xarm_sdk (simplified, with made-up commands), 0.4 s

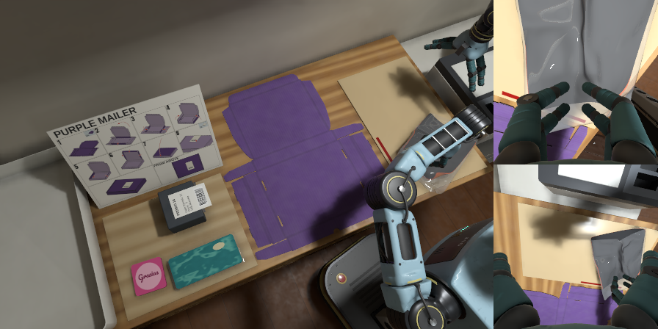R 501 -373 200, 0 0 -100, -100 2 0, 112, tips 18 -94 113, 19 92 114, -19 93 114, -19 -93 114. L 334 -195 62, 0 0 -100, -98 -21 0, 17, tips 18 16 131, 19 -17 131, -19 -17 131, -19 17 131. Base. Camera 310 518 1030, 31 -21 -93, -56 -83 0
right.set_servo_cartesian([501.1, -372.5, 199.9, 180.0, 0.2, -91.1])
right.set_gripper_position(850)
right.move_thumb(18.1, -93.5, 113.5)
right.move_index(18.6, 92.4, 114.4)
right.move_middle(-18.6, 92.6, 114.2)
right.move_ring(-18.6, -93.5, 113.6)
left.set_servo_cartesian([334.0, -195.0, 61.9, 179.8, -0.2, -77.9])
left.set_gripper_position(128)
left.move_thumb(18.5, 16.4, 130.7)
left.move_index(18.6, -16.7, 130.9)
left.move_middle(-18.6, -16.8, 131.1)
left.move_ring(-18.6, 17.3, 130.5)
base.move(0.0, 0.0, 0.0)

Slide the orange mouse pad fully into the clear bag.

right.set_servo_cartesian([500.9, -373.0, 199.8, 180.0, 0.3, -91.1])
right.move_thumb(18.1, -94.6, 112.4)
right.move_index(18.6, 94.3, 112.5)
right.move_middle(-18.6, 94.3, 112.6)
right.move_ring(-18.6, -94.3, 112.3)
left.set_servo_cartesian([333.5, -195.2, 24.9, 180.0, -0.2, -77.9])
left.set_gripper_position(136)
left.move_thumb(18.5, 17.4, 130.7)
left.move_index(18.6, -17.1, 131.3)
left.move_middle(-18.6, -17.1, 131.3)
left.move_ring(-18.6, 16.9, 130.9)
